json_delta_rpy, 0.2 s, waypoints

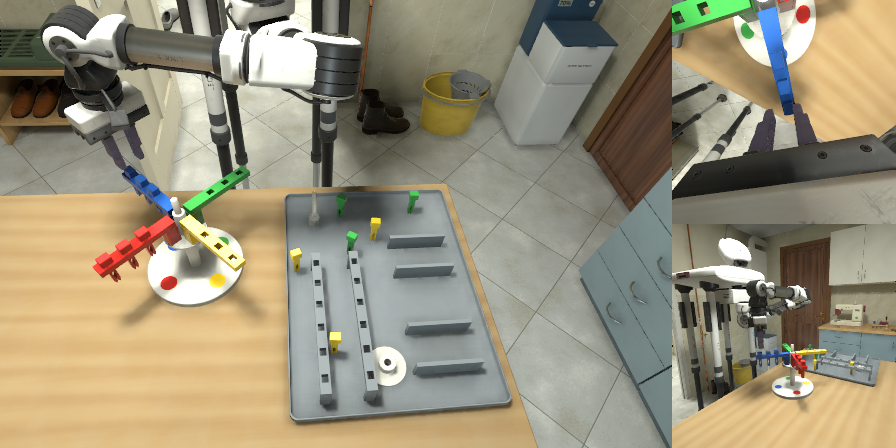R 543 -248 214, 1 2 -100, 70 -71 -1, 26. Base. Camera 1158 36 761, -62 11 -78, 10 99 5

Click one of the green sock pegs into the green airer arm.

{"arm": {"position": {"x": 6.3, "y": 43.5, "z": 17.0}, "rotation": {"roll": 0.0, "pitch": 0.0, "yaw": 2.0}}, "base": {"forward": 0.0, "left": 0.1, "turn_left": 0.0}}
